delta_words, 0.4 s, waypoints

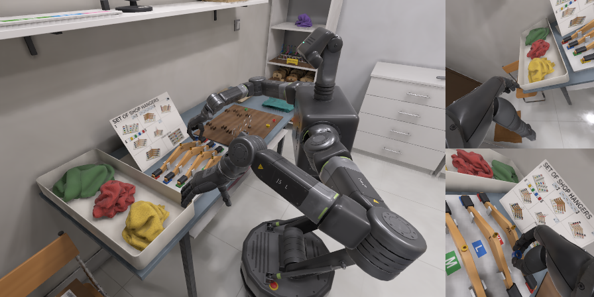R -141 676 1083, 0 100 0, -100 0 6, 12, tips 15 31 124, 25 57 125, 6 59 125, -10 43 56, -22 42 51. L -43 512 483, 0 100 0, 99 0 -17, 96, tips 15 12 123, 21 -106 124, 4 -106 125, -13 -107 122, -28 -104 102. Base. Camera 806, 0 57 82, 100 0 0

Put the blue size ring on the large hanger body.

R left 24 up 13 near 65 tipaway 0 close 12t502519494i498492497m500490495r500500500l501499500 L near 1 tipaway 0 B500500500
